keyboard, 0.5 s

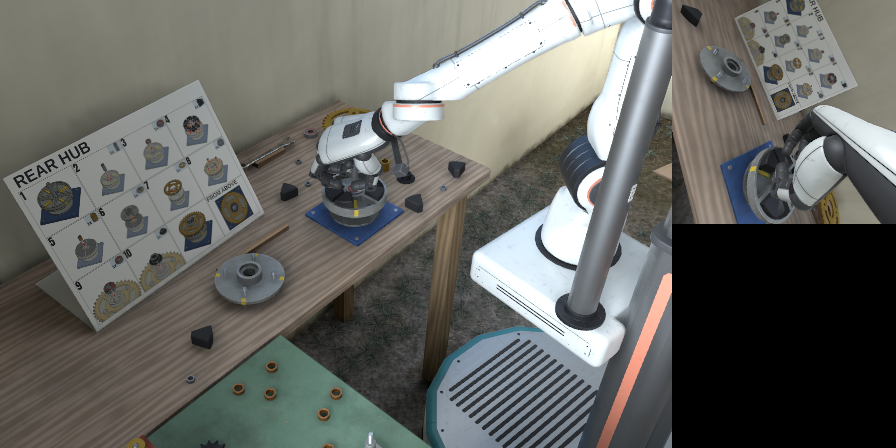R 9 855 1149, 4 95 31, -98 -2 19, 5, tips 24 47 155, 25 84 157, 9 62 105, -14 57 94, -30 56 85. Base. Camera 957, -1 64 77, 100 1 0

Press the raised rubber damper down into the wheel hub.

> d1 f4 w1 k5 q13 l1 x5 thumb 0 6 0 index 1 -3 0
